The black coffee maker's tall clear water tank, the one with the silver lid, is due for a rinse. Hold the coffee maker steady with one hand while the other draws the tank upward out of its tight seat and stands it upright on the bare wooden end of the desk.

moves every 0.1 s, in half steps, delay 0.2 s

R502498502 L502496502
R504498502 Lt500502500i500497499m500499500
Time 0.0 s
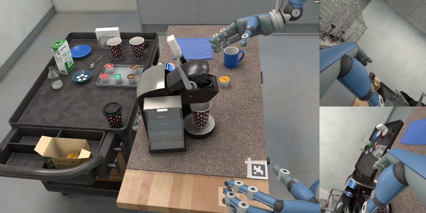C542 R557708581429518432440535572153t526483696i537667699m507668700r478668694e668595627 L550707397448516584584528546153t526517696i537333699m507332700r478331694e633609344

Lt500511496i500483493m500493496r500497498
L504496500t500522488i500478486m500481487r500487492
Lt501529480i500474479m500474483r500480487
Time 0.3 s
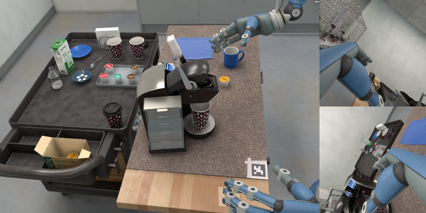C542 R557708581429518432440535572153t526483696i537667699m507668700r478668694e668595627 L550707397448516584584528546153t526519696i537331698m507332700r478331694e633609344

Lt502523482i500481481m500474481r500472478
Lt499512488i500488487m500489488r500478482
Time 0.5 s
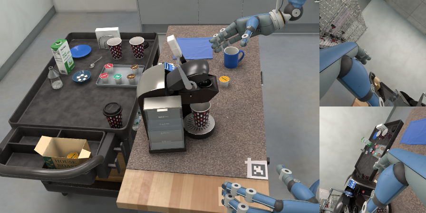C542 R557708581429518432440535572153t526483696i537667699m507668700r478668694e668595627 L550707397448516584584528547153t527534689i537316690m507320691r478324689e633609344

Lt495505494i500495494m500493491r500489489
Lt497502497r500496495
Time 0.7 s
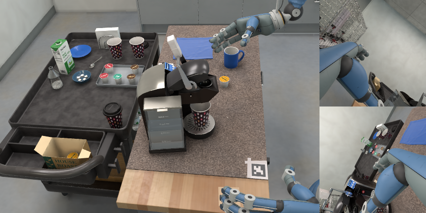C542 R557708581429518432440535572153t526483696i537667699m507668700r478668694e668595627 L550707397448516584584528547153t528549676i537303676m507303680r478306676e634609344

Lt501500499i500501501m500499500r500502501
R504498498504498500500 L497496510t503493506i500510510m500510510r500510510
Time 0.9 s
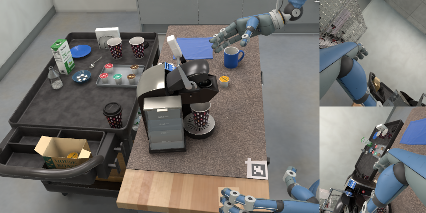C542 R557708581429518432440535572153t526483696i537667699m507668700r478668694e668595627 L550707397448516584584528547153t525551673i537301673m507301675r478300669e634609344

R506496495508496501500 L486498519500502500500t502488511i500512512m500512512r500512512
R509496487516492501500 L473500534500504500500t500488509i500513511m500512511r500512511
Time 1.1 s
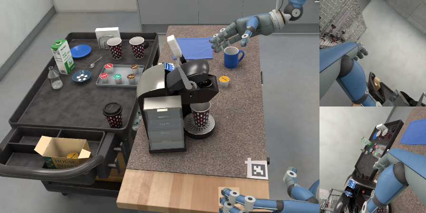C542 R557708581429518432440535572153t526483696i537667699m507668700r478668694e668595627 L550707397448516584584528547153t526551673i537301674m507301675r478300669e634609344

R512496479524488502500 L462502547500506500500t500489508i500513511m500513510r500513510
R514496471532484503500 L453504558500506500500t500491505i500506504m500507505r500506504
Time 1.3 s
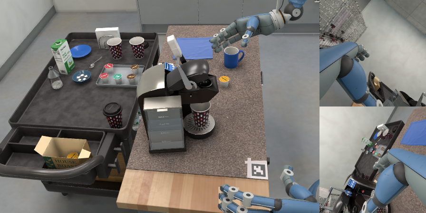C542 R557708580430520432439533572153t526483696i537667699m507668700r478668694e667594626 L548707398449516584584527546153t527543680i537310683m507310684r478309679e633610345

R517496465538480503500 L444506568498506498500t500494504i500506504m500506504r500505504
R517496463540478503500 L440506573498506498500t500496501i500504502m500503502r500503502
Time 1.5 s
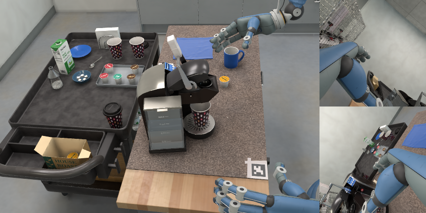C542 R558709578432525431437528572153t526483696i537667699m507668700r478668694e667593624 L545708402451515586585527544153t527537685i537317689m507317690r478316684e631611346

R517498461542478503500 L440506577498508498500t500497502
R517498459542478503500e467470417 L439506579498508498500t500499501i500503502m500503502
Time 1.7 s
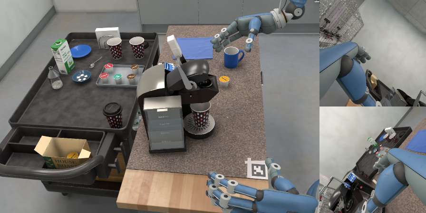C542 R560709575436532430432519571153t526483696i537667699m507668700r478668694e665590619 L540709408453515587587527542153t527532688i537320690m507319692r478318685e628612348

R515498459542478503500e467470411 L440506577498506498500t500494501i500507503m500504501
R513498459542478503500 L438506577498506498500t500499501i500500501m500500501
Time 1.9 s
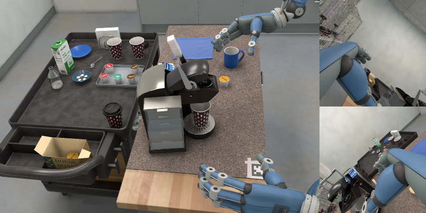C542 R561710572440540431428510568153t526483696i537667699m507668700r478668694e664586613 L535709414455515588588527540153t527530689i537322692m507321693r478320687e624614351

R512500457542478503500 L440506577498506498500t500496501i500502500m500501500
R514502457542478503500 L439508579498506498500t500492503i500504501m500502500
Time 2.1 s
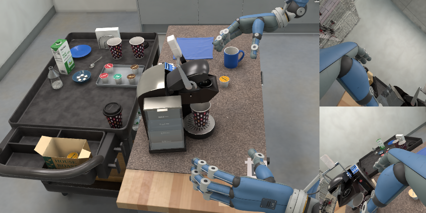C542 R563710569444548433424500564153t526483696i537667699m507668700r478668694e661583606 L529710421458516589589526537153t527527689i537326694m507324694r478321687e621615355

R514502455542480503500 L439506579498506498500t500501501i500498499m500499500
R512500455542480503500 L439508579498504498500t500504500m500498500
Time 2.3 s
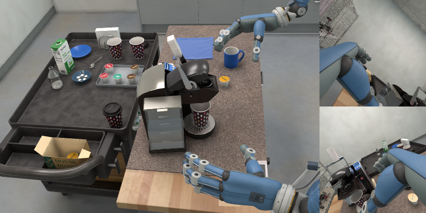C542 R563711565447556436420492559153t526483696i537667699m507668700r478668694e660580598 L524711427461516591590526535153t526526690i537325693m507323694r478321687e617617359

R510500455542478503500 L441508580498504498500
R508502454542478503500 L442510578498504498500
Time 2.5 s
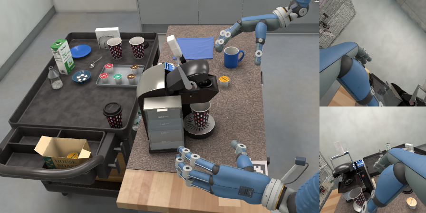C542 R565712562450563440417484553153t526483696i537667699m507668700r478668694e658578590 L519712434463516591591525533153t526525691i537325693m507323694r478321687e614619364

R508504452540478503500e485492388 L441508580498506498500
R508504452540478503500 L441508580498506498500
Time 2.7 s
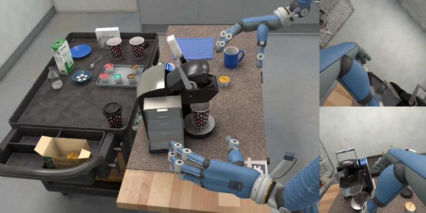C542 R565712558453570446414477545153t526483696i537667699m507668700r478668694e657576581 L514713440465516592592525531153t526528691i537323692m507322694r478321687e610621368

R506504452540478503500 L443508582498506500500
R504504452542478503500e498500396 L443510580498504500500
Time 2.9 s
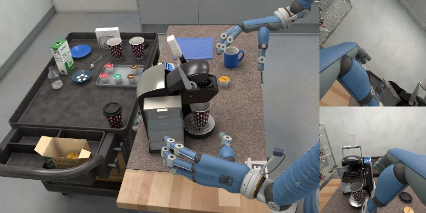C542 R566713554456575452411471537153t526483696i537667699m507668700r478668694e656574572 L509714447468516593593524528153t526528691i537323692m507322694r478321687e607623373

R502506452542478503500e501500414 L445510582498504500500
R500508452542480503500e505500432 L445510584498504498500
